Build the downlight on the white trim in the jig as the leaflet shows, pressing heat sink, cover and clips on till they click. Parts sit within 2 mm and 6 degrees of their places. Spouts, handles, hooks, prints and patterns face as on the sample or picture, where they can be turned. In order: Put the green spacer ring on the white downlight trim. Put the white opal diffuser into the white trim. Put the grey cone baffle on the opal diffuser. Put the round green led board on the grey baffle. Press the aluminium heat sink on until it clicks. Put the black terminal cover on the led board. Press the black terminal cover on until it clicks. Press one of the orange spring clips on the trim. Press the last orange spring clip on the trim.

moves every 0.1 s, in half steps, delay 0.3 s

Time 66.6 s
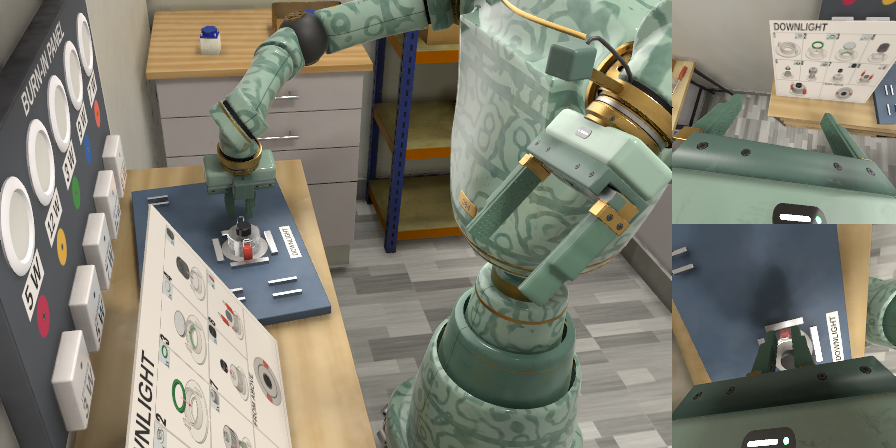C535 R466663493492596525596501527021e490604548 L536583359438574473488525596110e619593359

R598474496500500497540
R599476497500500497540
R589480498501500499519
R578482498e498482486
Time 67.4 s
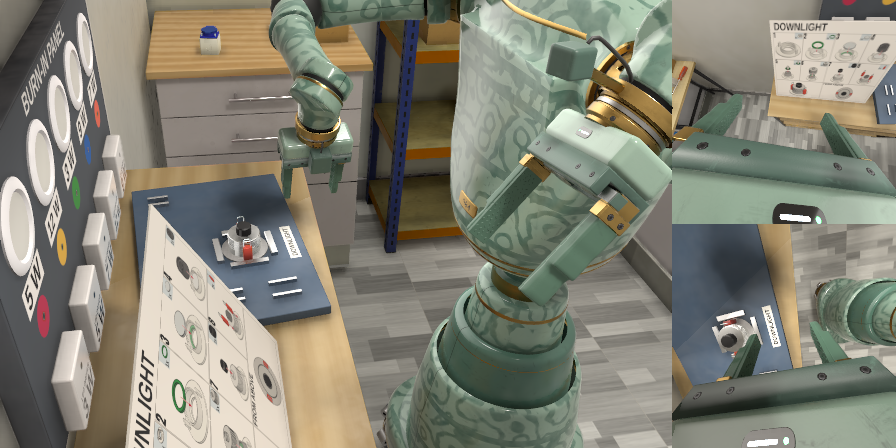C535 R497651492492596526596501527070e487591549 L536582359438574473488525596110e619593359

R500500500499500499500
hold
hold
hold
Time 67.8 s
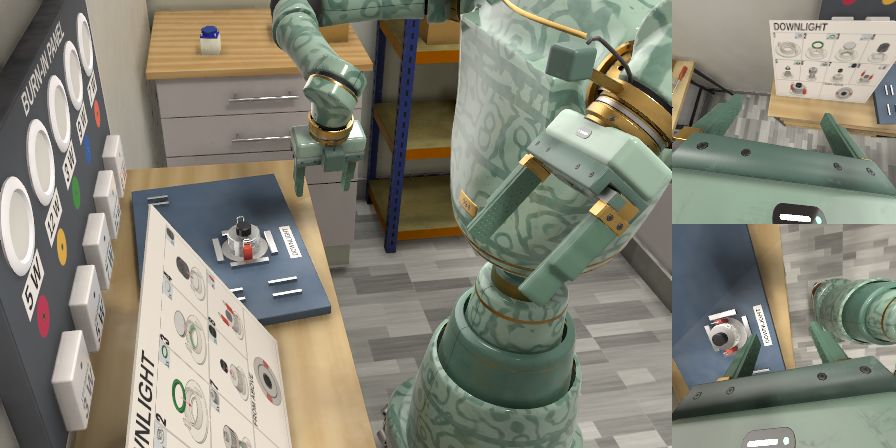C535 R501650492493596526596500527070e487590548 L536583359438574473488525596110e619593359

hold
hold
hold
hold
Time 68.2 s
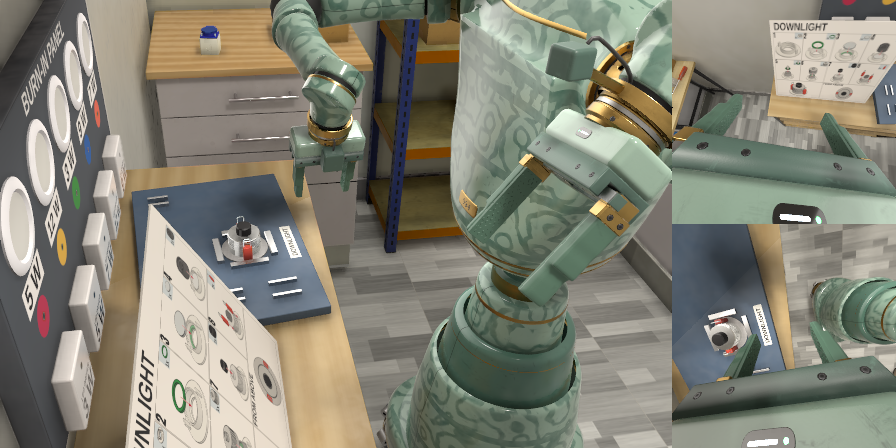C535 R500650492493597525596500527070e487590548 L536583359438574473488525596110e619593359

hold
hold
hold
hold
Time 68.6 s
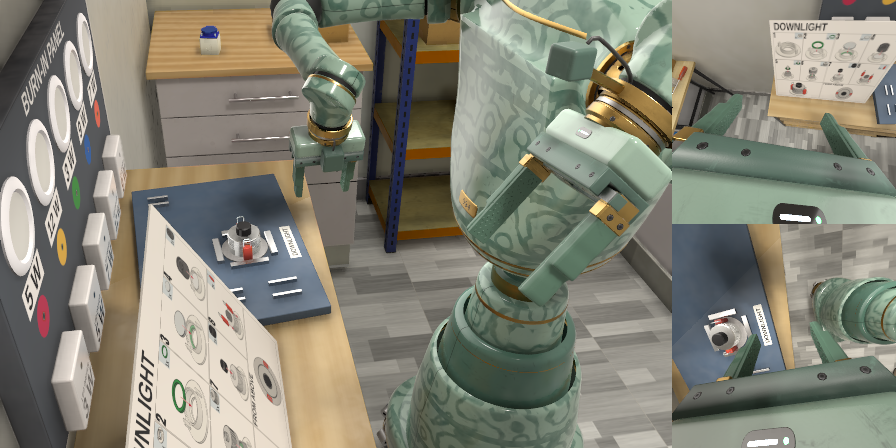C535 R500650492493596525596500527070e487590548 L536583359438574473488525596110e619593359

done
